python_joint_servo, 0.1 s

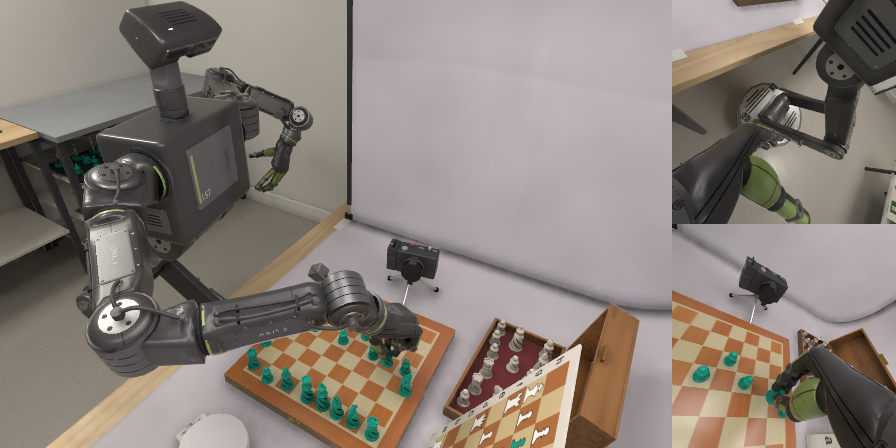R joints 74 48 -73 84 94 -59 -26, 561 -203 840, 1 0 -100, 56 83 1, 2, tips 15 37 124, 24 52 126, 6 57 126, -9 40 61, -21 39 55. L joints 85 137 -107 137 111 -98 -20, -15 346 856, -85 -20 -48, -49 63 60, 96, tips 15 12 123, 21 -106 124, 4 -106 125, -13 -107 122, -28 -104 102. Torso joints 319. Base. Camera 659 -722 1453, -30 78 -55, 94 34 -1
right.servo_j([1.284, 0.842, -1.266, 1.461, 1.636, -1.031, -0.456])
right.gripper.move(0.002)
right.move_thumb(0.015, 0.037, 0.124)
right.move_index(0.024, 0.052, 0.126)
right.move_middle(0.006, 0.057, 0.126)
right.move_ring(-0.009, 0.040, 0.061)
right.move_little(-0.021, 0.039, 0.055)
left.servo_j([1.484, 2.385, -1.866, 2.389, 1.943, -1.717, -0.345])
left.gripper.move(0.096)
left.move_thumb(0.015, 0.012, 0.123)
left.move_index(0.021, -0.106, 0.124)
left.move_middle(0.004, -0.106, 0.125)
left.move_ring(-0.013, -0.107, 0.122)
left.move_little(-0.028, -0.104, 0.102)
torso.move(0.319)
base.move(0.000, 0.000, 0.000)

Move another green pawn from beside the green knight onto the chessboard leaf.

right.servo_j([1.323, 0.746, -1.297, 1.400, 1.694, -1.062, -0.557])
right.gripper.move(0.000)
right.move_thumb(0.016, 0.045, 0.121)
right.move_index(0.023, 0.049, 0.124)
right.move_middle(0.006, 0.052, 0.123)
right.move_ring(-0.010, 0.040, 0.059)
right.move_little(-0.021, 0.039, 0.054)
left.servo_j([1.484, 2.385, -1.864, 2.389, 1.944, -1.718, -0.345])
